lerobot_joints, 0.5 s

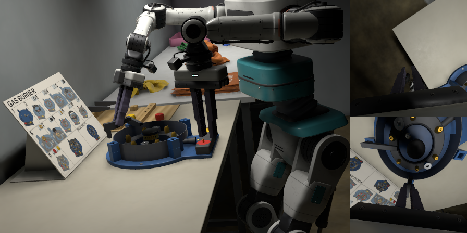R joints 100 16 -105 84 -101 64 -121, 598 -22 133, 42 10 -90, -24 97 0, 11. L joints 110 69 -103 96 -83 95 -116, 451 409 178, 0 0 -100, 61 -79 0, 21. Torso joints 345. Base. Camera 867 1586 587, -26 -92 -28, -94 31 -14
{"right_j1.pos": 100.5, "right_j2.pos": 16.3, "right_j3.pos": -105.1, "right_j4.pos": 84.3, "right_j5.pos": -100.9, "right_j6.pos": 64.3, "right_j7.pos": -121.2, "right_grip.pos": 9, "left_j1.pos": 110.0, "left_j2.pos": 68.7, "left_j3.pos": -103.2, "left_j4.pos": 95.7, "left_j5.pos": -82.5, "left_j6.pos": 94.8, "left_j7.pos": -116.2, "left_grip.pos": 16, "t1.pos": 344.9, "forward.pos": 0.0, "left.pos": 0.0, "turn_left.pos": 0.0}

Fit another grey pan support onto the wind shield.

{"right_j1.pos": 99.9, "right_j2.pos": 15.5, "right_j3.pos": -104.9, "right_j4.pos": 83.3, "right_j5.pos": -101.1, "right_j6.pos": 63.4, "right_j7.pos": -122.5, "right_grip.pos": 0, "left_j1.pos": 110.0, "left_j2.pos": 68.8, "left_j3.pos": -103.2, "left_j4.pos": 95.7, "left_j5.pos": -82.5, "left_j6.pos": 94.8, "left_j7.pos": -116.2, "left_grip.pos": 16, "t1.pos": 345.0, "forward.pos": 0.0, "left.pos": -0.1, "turn_left.pos": 0.0}
